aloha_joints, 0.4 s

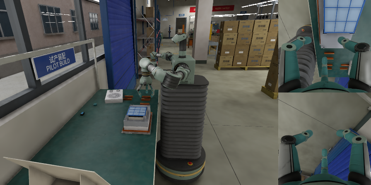R joints 72 85 -72 48 -129 111 111, 293 -773 929, -5 1 -100, 100 -7 -5, 73, tips 0 -44 146, 39 22 146, -39 22 146. L joints 112 75 -92 132 -117 124 43, 327 344 1046, 0 0 -100, 88 48 0, 80, tips 0 48 146, 41 -24 146, -41 -24 146. Torso joints 359. Base. Camera 237 1573 1545, 11 -92 -36, -99 -10 -3
[1.947, 1.317, -1.610, 2.305, -2.044, 2.169, 0.756, 0.56, 0.000, 0.048, 0.146, 0.041, -0.024, 0.146, -0.041, -0.024, 0.146, 1.252, 1.492, -1.252, 0.846, -2.248, 1.943, 1.931, 0.51, 0.000, -0.044, 0.146, 0.039, 0.022, 0.146, -0.039, 0.022, 0.146, 0.359, 0.000, 0.000, 0.000]

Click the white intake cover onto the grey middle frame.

[1.949, 1.324, -1.610, 2.309, -2.044, 2.170, 0.753, 0.56, 0.000, 0.048, 0.146, 0.042, -0.024, 0.146, -0.042, -0.024, 0.147, 1.251, 1.498, -1.252, 0.858, -2.247, 1.943, 1.937, 0.51, 0.000, -0.044, 0.146, 0.038, 0.023, 0.146, -0.039, 0.022, 0.147, 0.359, -0.030, 0.022, 0.162]
